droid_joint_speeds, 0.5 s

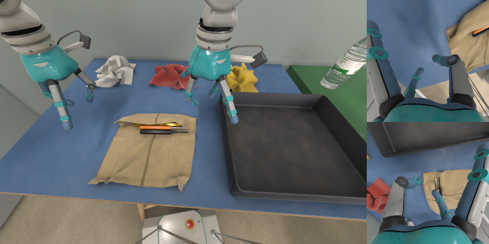R joints 73 34 -88 99 76 -72 -34, 401 -101 108, -1 0 -100, -41 91 1, 28, tips 0 -21 123, 96 0 108, 0 21 123, -96 0 108. L joints 68 48 -86 96 -102 69 -19, 447 208 104, -1 -1 -100, 13 -99 1, 28, tips 0 21 123, 96 0 108, 0 -21 123, -95 0 110. Torso joints 556. Base. Head -9 52. Camera 151 -11 343, 61 -9 -79, -15 -99 0

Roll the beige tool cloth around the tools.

[-0.05, -0.07, 0.03, -0.05, -0.05, -0.03, 0.43, 0.89, 0.000, 0.008, -0.004, -0.001, 0.000, 0.002, 0.000, -0.012, -0.005, 0.000, 0.000, 0.000, 0.01, -0.11, -0.03, -0.02, -0.04, -0.01, -0.17, 0.77, 0.000, 0.002, 0.000, 0.000, 0.000, 0.000, 0.000, 0.000, 0.000, 0.000, 0.000, 0.000, 0.000, 0.000, 0.000, 0.000, 0.00, 0.00]
